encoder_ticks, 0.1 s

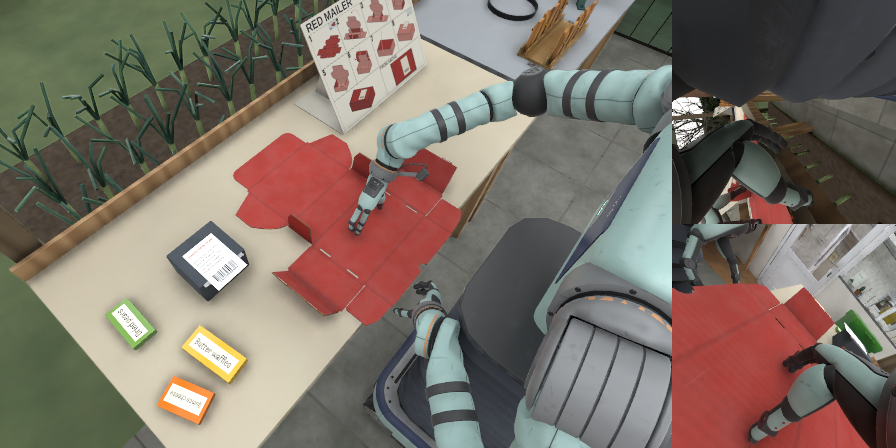R joints 54 30 -70 77 102 -53 -34, 441 -17 17, 0 0 -100, -1 100 0, 81, tips 13 -7 104, 18 86 105, 4 86 105. L joints -14 30 -44 121 28 -47 -56, 250 76 -16, 63 1 -77, 10 99 9, 61, tips 13 -2 105, 17 -76 105, 4 -76 105. Torso joints 305. Base. Camera 166 457 829, 33 -42 -84, -76 -65 3
2664,2392,1248,2921,3206,1441,1665,81,13,-7,104,18,86,105,4,86,105,1891,2385,1553,3423,2372,1517,1409,61,13,-2,105,17,-76,105,4,-76,105,305,0,0,2048

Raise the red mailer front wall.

2653,2376,1250,2891,3206,1446,1639,80,13,-7,104,17,85,105,4,86,105,1911,2382,1554,3405,2376,1525,1407,62,13,-2,105,18,-77,106,4,-76,105,305,0,0,2048
